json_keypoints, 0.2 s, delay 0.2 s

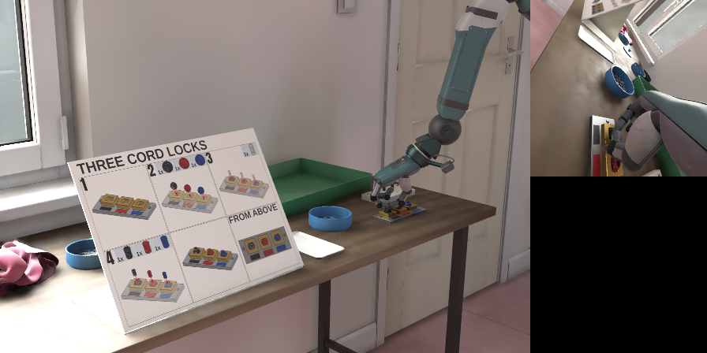R 568 63 22, 10 -12 -99, 96 27 7, 0, tips 17 36 106, 19 52 108, 7 43 72. Base. Camera 551 1752 563, 18 -95 -27, -98 -18 0
{"arm": {"points": [555.8, 77.0, 140.3, 558.6, 60.4, 21.1, 577.8, 65.8, 22.4], "thumb": [17.2, 35.8, 106.3], "index": [19.1, 51.5, 107.9], "middle": [6.8, 43.1, 71.9]}, "base": [0.0, 0.0, 0.000]}

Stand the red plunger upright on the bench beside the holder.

{"arm": {"points": [555.8, 76.6, 140.3, 554.9, 59.2, 20.8, 581.5, 66.8, 22.7], "thumb": [17.1, 30.6, 106.3], "index": [17.1, 63.1, 107.9], "middle": [6.8, 43.2, 72.8]}, "base": [0.0, 0.0, -0.001]}
